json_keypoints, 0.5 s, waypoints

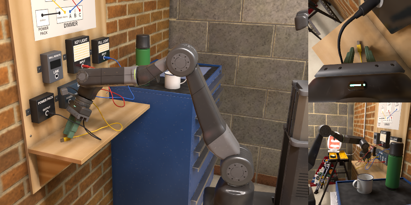R 702 -7 28, 36 35 -86, 69 -72 0, 33. Base. Camera 188 1148 589, 15 -93 -33, -99 -16 1
{"arm": {"points": [658.2, -48.8, 131.9, 683.6, 12.3, 28.3, 720.1, -26.0, 28.2]}, "base": [0.0, 0.0, 0.000]}

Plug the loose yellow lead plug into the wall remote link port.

{"arm": {"points": [658.8, -46.4, 119.1, 695.7, 2.7, 15.5, 709.4, -11.8, 15.5]}}
